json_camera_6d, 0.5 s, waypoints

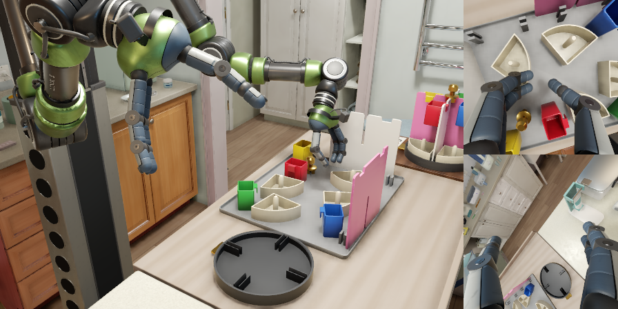R -38 -30 500, 50 86 -13, -86 50 1, 126, tips 0 -75 146, 12 74 147, -12 74 147. L 273 13 1189, 21 97 14, -83 26 -49, 24, tips 0 21 145, 12 -20 147, -12 -20 147. Base. Camera 629, -3 -90 -43
{"right": {"position": [-0.038, -0.030, 0.500], "rotation": [-0.080, -0.109, -0.991, -0.864, 0.504, 0.014], "gripper": 0.126, "thumb": [0.000, -0.075, 0.146], "index": [0.012, 0.074, 0.147], "middle": [-0.012, 0.074, 0.147]}, "left": {"position": [0.273, 0.013, 1.189], "rotation": [0.513, 0.015, -0.858, -0.831, 0.256, -0.493], "gripper": 0.024, "thumb": [0.000, 0.021, 0.145], "index": [0.012, -0.020, 0.147], "middle": [-0.012, -0.020, 0.147]}, "base": [0.000, 0.000, 0.000]}

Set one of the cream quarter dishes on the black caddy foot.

{"right": {"position": [-0.036, -0.032, 0.502], "rotation": [-0.079, -0.110, -0.991, -0.864, 0.504, 0.013], "gripper": 0.126, "thumb": [0.000, -0.075, 0.146], "index": [0.012, 0.074, 0.147], "middle": [-0.012, 0.074, 0.147]}, "left": {"position": [0.275, 0.013, 1.192], "rotation": [0.514, 0.015, -0.858, -0.832, 0.255, -0.494], "gripper": 0.024, "thumb": [0.000, 0.021, 0.145], "index": [0.012, -0.020, 0.147], "middle": [-0.012, -0.020, 0.147]}, "base": [0.006, 0.045, -0.207]}
